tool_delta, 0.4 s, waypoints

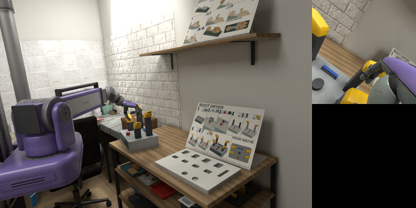R -169 313 1276, 14 98 10, 91 -17 37, 50, tips 15 15 122, 24 80 123, 6 80 123, -9 31 78, -18 32 69. Camera 529, -2 19 98, 100 9 0

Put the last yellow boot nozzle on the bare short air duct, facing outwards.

R519507407489516498501t500499500i500500500m500500500r500500499l500500501
